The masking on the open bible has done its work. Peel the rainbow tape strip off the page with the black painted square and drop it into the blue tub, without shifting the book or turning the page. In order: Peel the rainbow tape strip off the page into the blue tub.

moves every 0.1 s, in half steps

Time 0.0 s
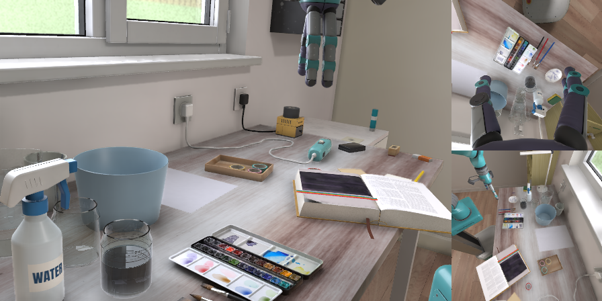C516 R529514394500600500499500400106t500437622i510562623m490562623e583456357

Rt500501500i500499500m500499500
R501502504502506499500t500509500i500491500m500491500
R501506509502514496500t500512500i500488500m500488500
R502514518506532494500t500511500i500489500m500489500
R506522530509552489500t500509499i500490499m500490499
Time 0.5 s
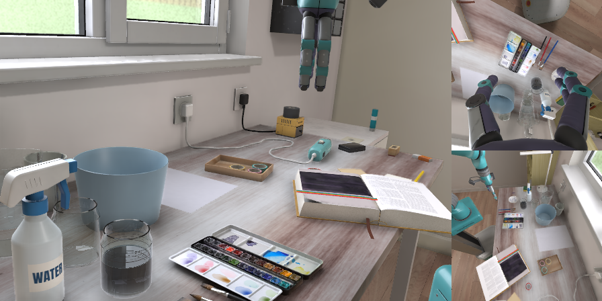C516 R530516397503600502484503401087t500449623i510550624m490550624e582456357

R508530540517570486500t500507499i500490499m500490499
R508536548522582485500t500506500i500489500m500489500
R510540551527588487500t500506500i500488500m500488500
R511540553531588489500t500507500i500488500m500488500
R511540553533588492500t500507500i500488500m500488500
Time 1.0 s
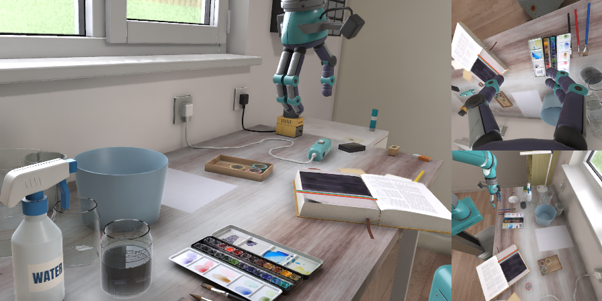C516 R533525409521597515425526440061t500458622i510534623m490534623e575459363

R509540552537586494500t500508500i500488500m500488500
R510540554539584498500t500508500i500488500m500488500
R510540554542580498500t500508500i500488500m500488500
R511540553544578501500t500510500i500495500m500495500
R511540553548576504500t500512500i500495500m500495500
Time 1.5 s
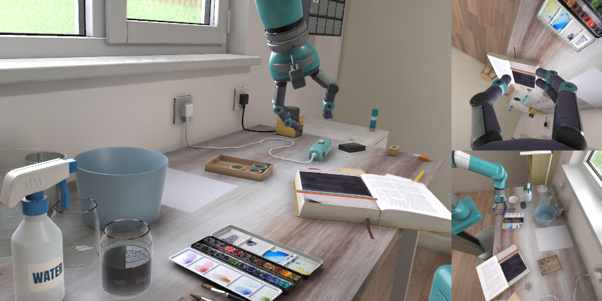C516 R536536423538589527407535515035t500470622i510520623m490520623e566465370

R511540553551574507500t500512500i500497500m500497500
R510542554552570509500t500501500i500498500m500498500
R509542552554568512500t500506498i500492498m500492498
R510540551557566512500t500505500i500499500m500499500
R511540553559562516500t500508498i500496499m500496499
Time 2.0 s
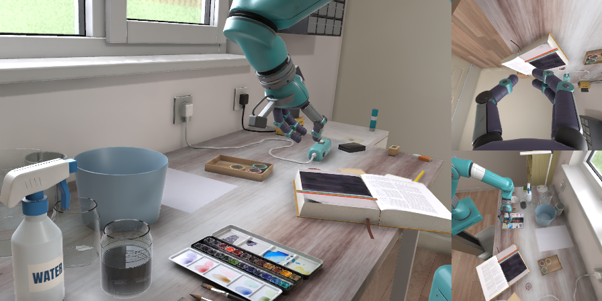C516 R538545436550578537431510571021t500480622i510515622m490514622e558474378

R511540553558558519500t500512497i500493498m500493498
R511540553559554520500t500501500i500501500m500501500
R510540551561552522500i500503501m500503501
R511542553563550525500t500495502
R511542553562546528500
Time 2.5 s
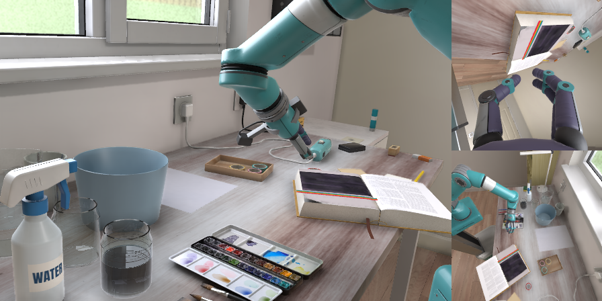C516 R542556451558564550478452585018t500483622i510515623m490515623e552484385

R511540553561542529500
R510540551560540532500i500501500m500501500
R510536547555534531500
R509528538546526525500
R505520525532518519500
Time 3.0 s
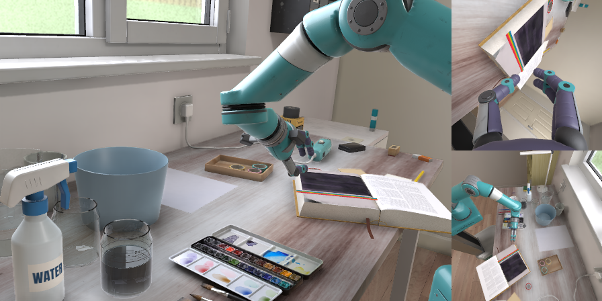C516 R544565462560553559517419556020t500483622i510516623m490516623e549496392

R504512517521510513500
R503506508511504505500
R502502503506502501500
hold
hold
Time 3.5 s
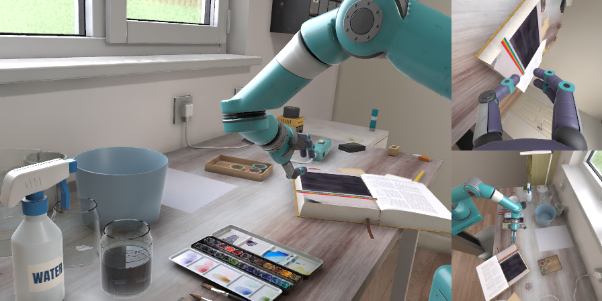C516 R544566464560551561522416549020t500483622i510517623m490517623e549498393

R498506504
R494514509
R491528518
R489538527500502500500
R488548532
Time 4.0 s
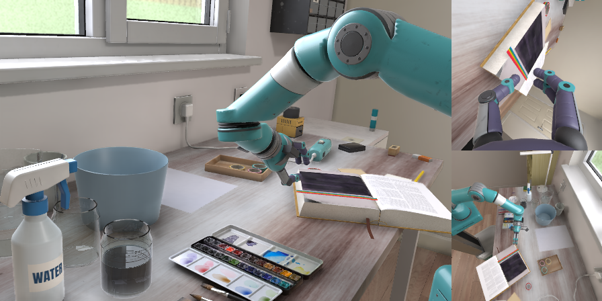C516 R543571468561551561522416549020t500483622i510517623m490517623e547505395

R491552533
R497552531501500502500
R503546529
R508538526500500500500
R511530524
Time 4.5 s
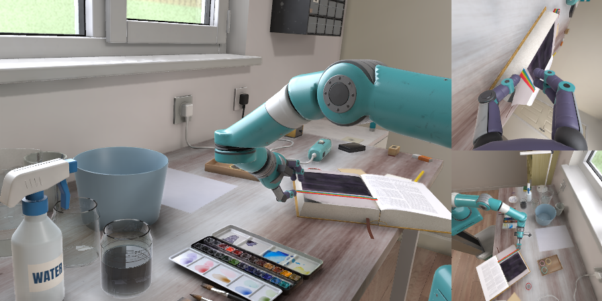C516 R543584476561551560523416549020t500483622i510517623m490517623e547521400

R512518518
R509508513
R504502507
R502500503
hold
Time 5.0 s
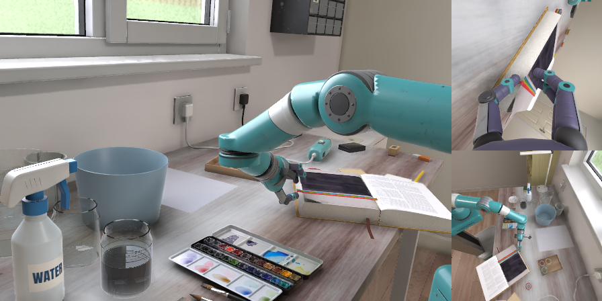C516 R544586478561551560523416549020t500483622i510517623m490517623e548524401

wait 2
Rt500504500i500495500m500495500
hold
Rt500504500
Rt500504500i500495500m500495500
Rt500504500i500495500m500495500
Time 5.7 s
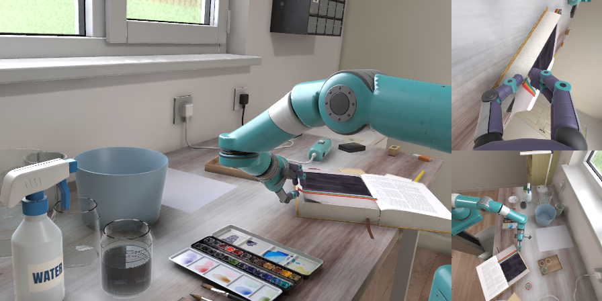C516 R544585478561551560523416549009t500487622i510511623m490511623e548524401

Rt500504500i500495500m500495500
Rt500504500i500495500m500495500
Rt500504500i500495500m500495500
Rt500504500i500495500m500495500
Rt500504500i500495500m500495500
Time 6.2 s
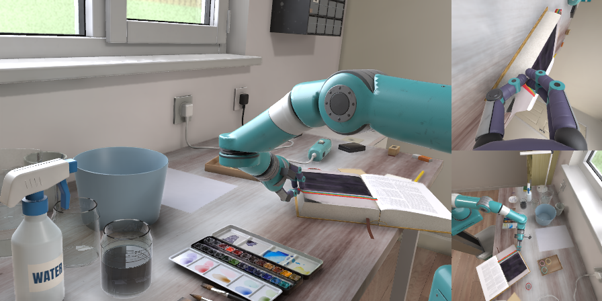C516 R544585478561551560523416549000t500493622i510504623m490504623e548524401

R502500499t500504500i500495500m500495500
R502498499t500505500i500495500m500495500
R502498499
Ri500498499m500497499
R503500498t500507497i500494497m500493497
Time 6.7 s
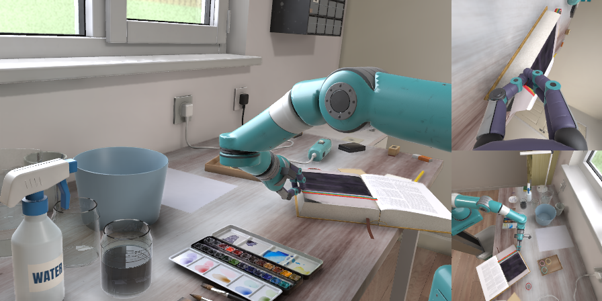C516 R545585478561551560523416549000t500495623i510502624m490503625e548523401

Rt500511495i500491496m500489495
Rt500513493i500489495m500487494
Rm500488494
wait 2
R502498499497502507500t500511494
R502496499494502516500
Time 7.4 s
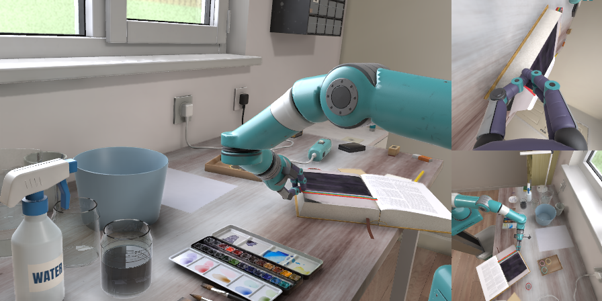C516 R545585478560554559525417550000t500496622i510499624m490502624e549522402

R503494501492502527500
R504494502489504537500
R506492501486504543500
R506492501485504546500
R507492500484504547500
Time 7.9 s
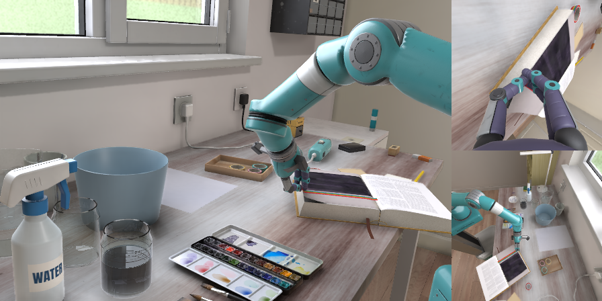C516 R546584478539577551552436557000t500497622i510499624m490502624e556507404

R507492500483504550500
R508492502483504550500
R510492501483504550500
R516494502484504544500
R522494500487504538500
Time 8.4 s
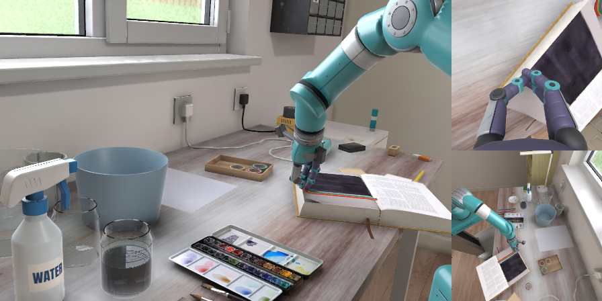C516 R548583478508592539573468561000t500497622i510500624m490502624e568495406

R529494500492504527500
R537494497
R544494494
R550492493
R556488494
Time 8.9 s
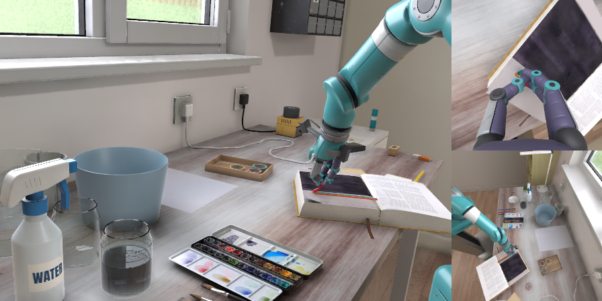C516 R559581477498594535577479561000t500498622i510500624m490502624e577490406

R563482494
R570476494
R572470492
R572462492
R568454493
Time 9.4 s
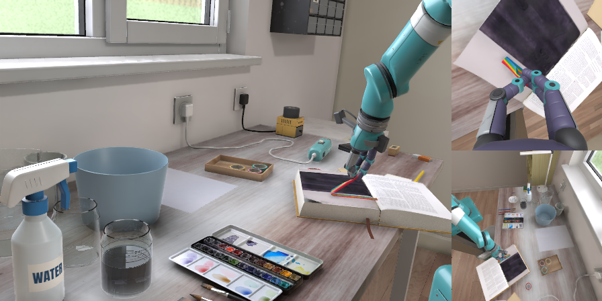C516 R576573475497594535577479561000t500498622i510500624m490502624e587482404

R559444494
R549434494
R535426495
R522422497
R507418500
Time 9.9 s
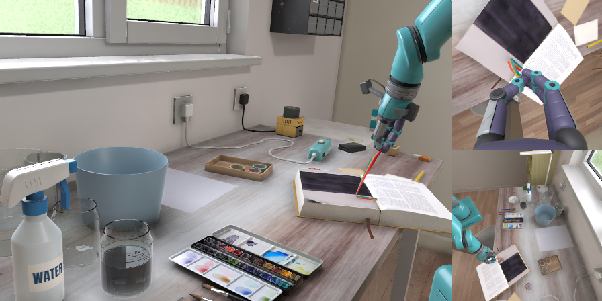C516 R586555474498594535577479561000t500498622i510500624m490502624e593473396

R497418502
R487422502
R481432503
R479448502
R484468501
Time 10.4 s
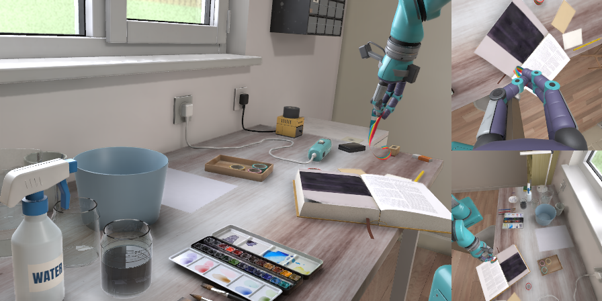C516 R583538475498594535577479561000t500498622i510500624m490502624e592469391

R491482501
hold
hold
hold
hold
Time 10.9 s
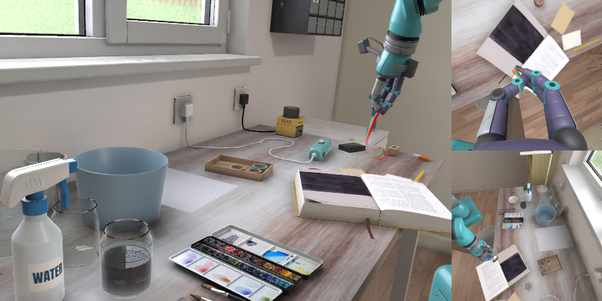C516 R582537475498594535577479561000t500498622i510500624m490502624e592469391

hold
hold
hold
hold
hold
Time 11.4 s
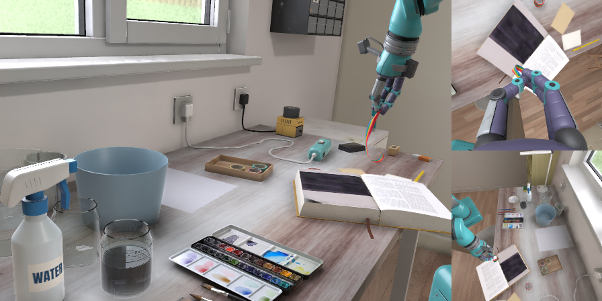C516 R582537475498594535577479561000t500498622i510500624m490502624e592469391

hold
hold
hold
hold
hold
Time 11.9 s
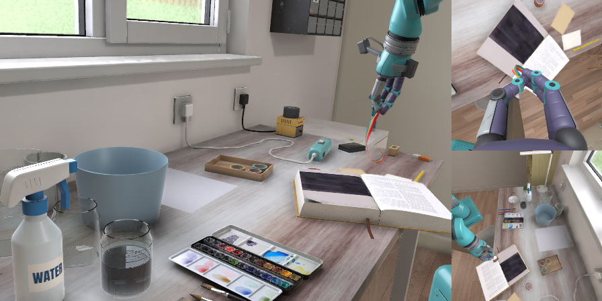C516 R582537475498594535577479561000t500498622i510500624m490502624e592469391

hold
hold
hold
hold
hold
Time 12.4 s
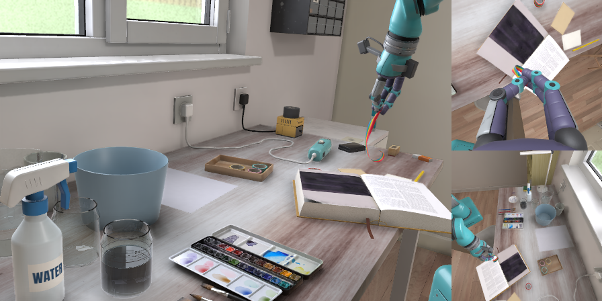C516 R582537475498594535577479561000t500498622i510500624m490502624e592469391

hold
hold
hold
R497500499
R492500498501498502500
R481498496
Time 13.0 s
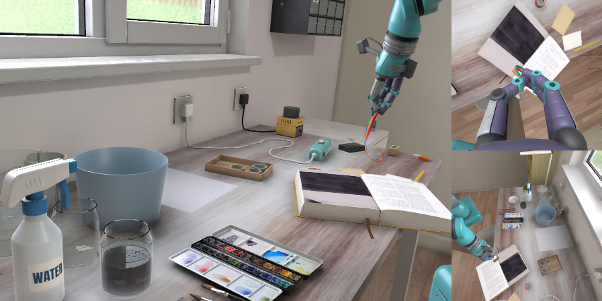C516 R581537474497593535576479561000t500498622i510500624m490502624e592469391

R461494492502496503500
R441492487503494508500
R418490483505492511500
R404490480505490511500
R395490479506490513500
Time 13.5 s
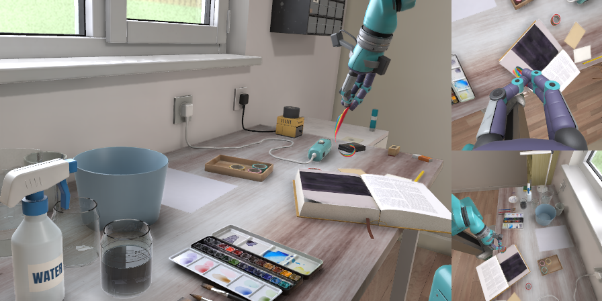C516 R562535471488592538574482565000t500498622i510500624m490502624e587467388

R392490479506490513500
R391490477506490513500
R388492477507488514500
R391494477507488514500
R392494479507488514500
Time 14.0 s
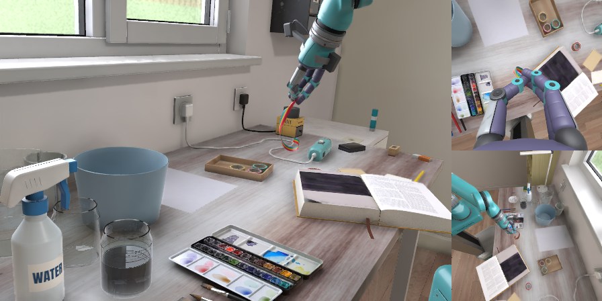C516 R534532465475587542569486571000t500498622i510500624m490502625e579467385

R389496478506488513500
R389498478506490513500
R389502478506490513500
R392502479507488514500
R392506479507488514500
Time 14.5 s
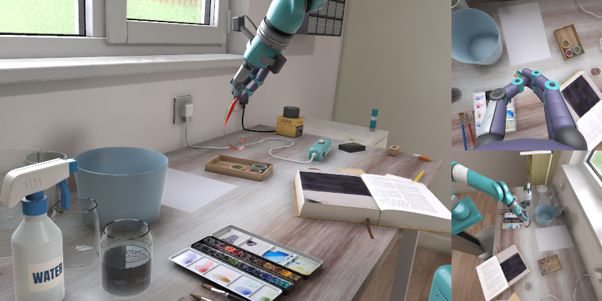C516 R506532459461581543563489577000t500498621i510500624m490502625e569471384

R392510479507490514500
R395514479506490513500
R396518481506490513500
R400526483506490513500
R402536484506490513500
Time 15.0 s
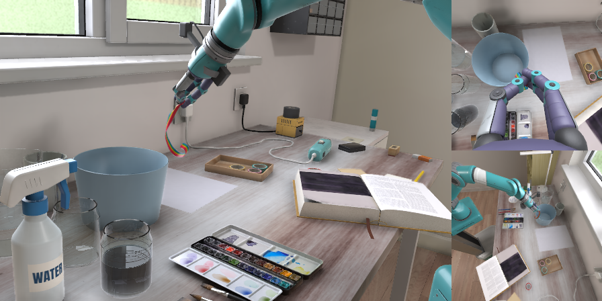C516 R479537454450574544558491581000t500498621i510500624m490502625e556481386

R411544485505490511500
R417554488506492508500
R430562492506494508500
R442570496504496507500
R456574499502496506500
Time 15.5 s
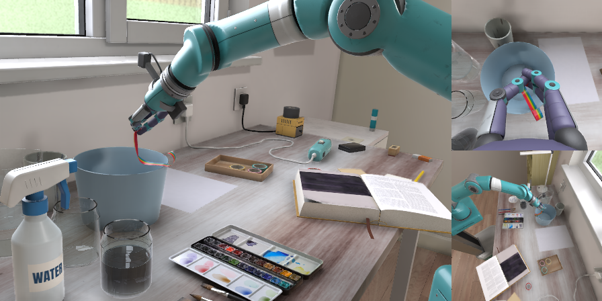C516 R460552451443569543554492584000t500498621i510500624m490502625e545497388

R465576502
R473574503
R479572505
R483566507501498502500
R486560507
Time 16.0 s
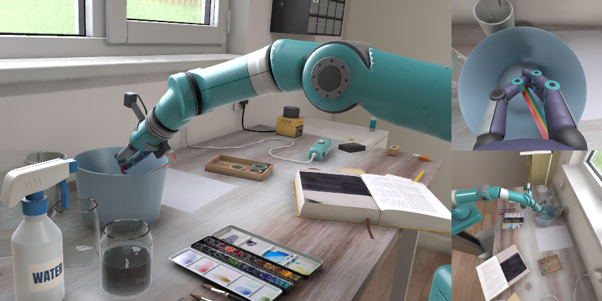C516 R454570453441568543553493585000t500498621i510500624m490502625e539515390

R491546504
R494530502
hold
R498504501
hold
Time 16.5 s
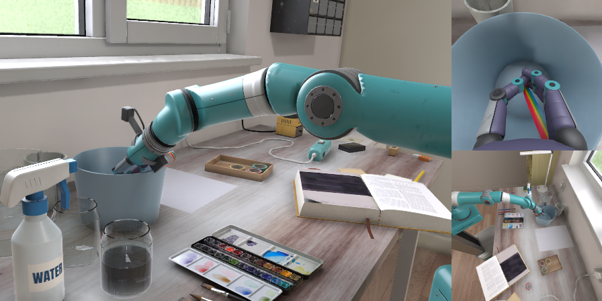C516 R453575453441568543553493585000t500498621i510500624m490502625e538524390

hold
hold
R497490499501500502500
R494480499
R491460497503500505500
R488442496506500506500
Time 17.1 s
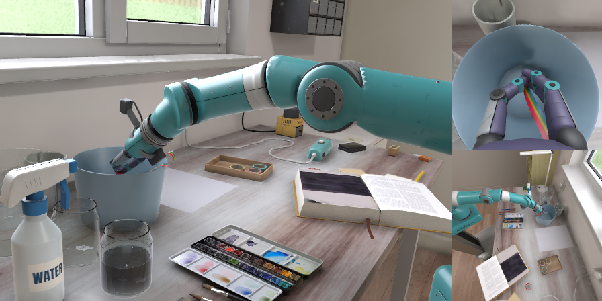C516 R451570453439566544553492585000t500498621i510500624m490502625e538521390

R487424495508500509500
R486416493507500510500
R487412492507500510500
R487414492506500508500
R488414493506500508500
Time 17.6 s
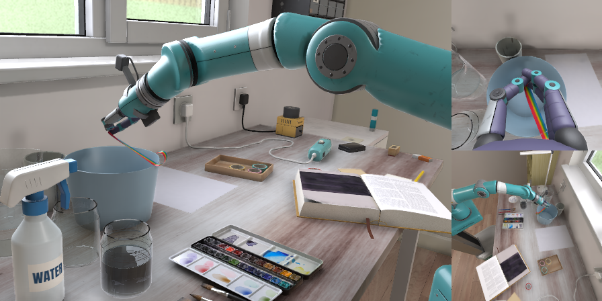C516 R448549451434558548553492584000t500498621i510500624m490502625e539508387

R490414492506500508500
R493420493504500507500
R494430494503500505500
R495450496503500505500
R498470497
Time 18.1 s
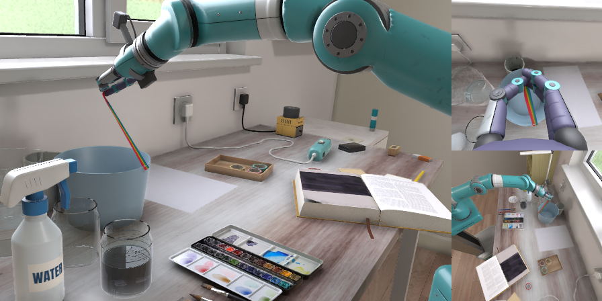C516 R446531449431553550554491584000t500498621i510500624m490502625e540502385

R499484498
hold
hold
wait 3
R502500499
R509498499498502501500
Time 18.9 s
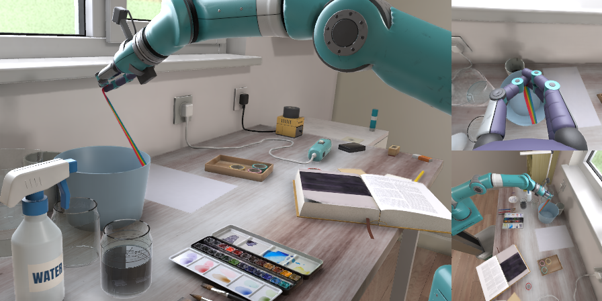C516 R446530449431553550554491584000t500498621i510500624m490502625e540501385

R519496497496504501500
R538494496489508502500
R556494494486510505500
R570492494484510506500
R575492493483512504500
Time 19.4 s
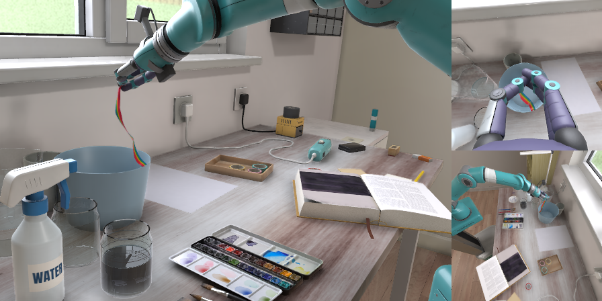C516 R457529448433555549559500581000t500498621i510500624m490502625e548486382

R577492496482512505500
R577494499483512504500
R577494503483510504500
R575494505485510503500
R573496509487508502500
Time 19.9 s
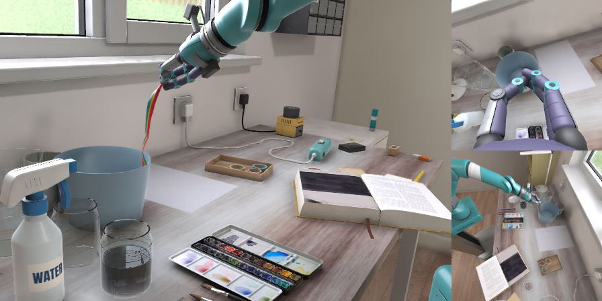C516 R477527448435559548567514573000t500498621i510500624m490502625e560473380

R566498509488506501500
R548500506491504501500
R529500504496504501500
R514500503
hold
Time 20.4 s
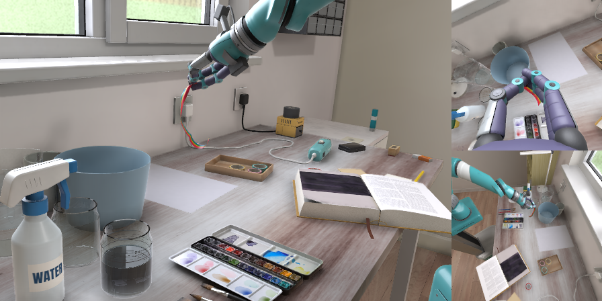C516 R487526450436561547569519570000t500498621i510500624m490502624e567469379

hold
hold
hold
hold
R501500502
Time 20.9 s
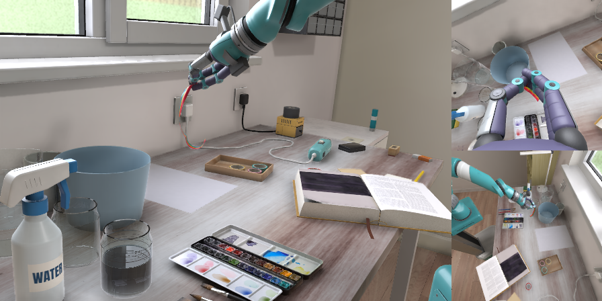C516 R488527450436561547569519570000t500498621i510500624m490502624e567469379

hold
hold
hold
hold
hold
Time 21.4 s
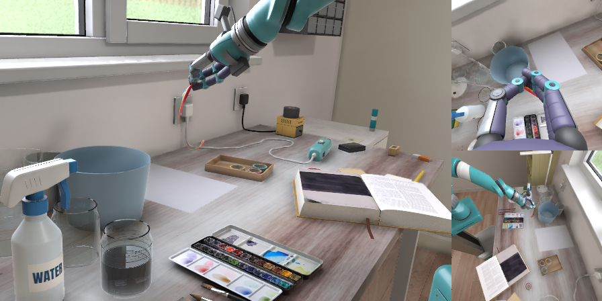C516 R488527450436561547569519570000t500498621i510500624m490502624e567469379

hold
hold
hold
hold
hold
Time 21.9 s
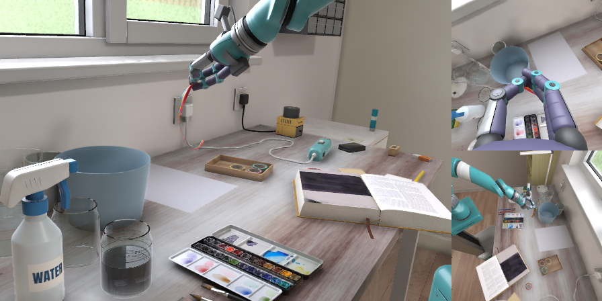C516 R488527450436561547569519570000t500498621i510500624m490502624e567469379

hold
hold
R498494501
R492486503503498501500
R484474506507496500500
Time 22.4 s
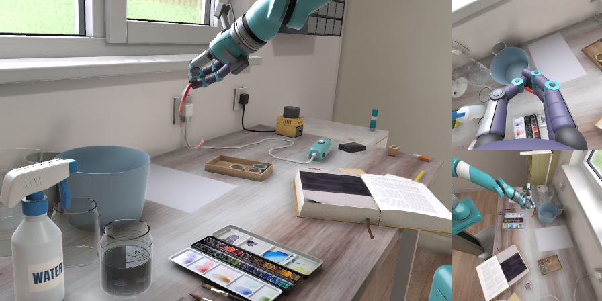C516 R487526450436561547569519570000t500498621i510500624m490502624e567469379

R471464507512494499500
R454460507514492500500
R437462506517490500500
R425468507518490502500
R418478504518492502500
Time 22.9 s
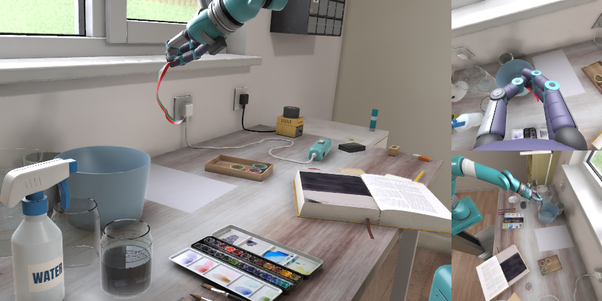C516 R475516452433555550564509577000t500498621i510500624m490502624e561473380

R416488501517494503500
R417496498515494504500
R418504497515494504500
R418510497515494504500
R423524497514494503500
